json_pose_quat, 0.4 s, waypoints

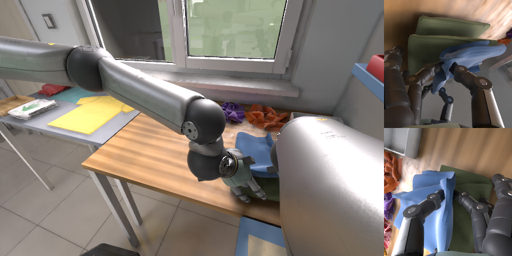R 757 -244 85, 62 18 -76, -38 -78 -50, 3, tips 0 -12 146, 23 77 145, 0 9 147, -23 65 149. L 657 -163 79, 69 14 -71, 33 81 48, 2, tips 0 9 145, 23 -77 146, 0 -11 145, -23 -77 146. Base. Camera 358 -384 482, 40 71 -58, 85 -52 -5
{"right": {"position": [0.757, -0.244, 0.085], "rotation": [0.188, -0.898, 0.271, -0.291], "gripper": 0.003, "thumb": [0.000, -0.012, 0.146], "index": [0.023, 0.077, 0.145], "middle": [0.000, 0.009, 0.147], "ring": [-0.023, 0.065, 0.149]}, "left": {"position": [0.657, -0.163, 0.079], "rotation": [0.341, 0.253, 0.889, 0.174], "gripper": 0.002, "thumb": [0.000, 0.009, 0.145], "index": [0.023, -0.077, 0.146], "middle": [0.000, -0.011, 0.145], "ring": [-0.023, -0.077, 0.146]}, "base": [0.000, 0.000, 0.000]}

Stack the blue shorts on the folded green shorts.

{"right": {"position": [0.756, -0.246, 0.087], "rotation": [0.195, -0.896, 0.272, -0.291], "gripper": 0.000, "thumb": [0.000, 0.021, 0.126], "index": [0.023, 0.077, 0.146], "middle": [0.000, -0.036, 0.113], "ring": [-0.023, 0.078, 0.145]}, "left": {"position": [0.658, -0.163, 0.078], "gripper": 0.000, "thumb": [0.000, -0.020, 0.127], "middle": [0.000, 0.030, 0.117]}}
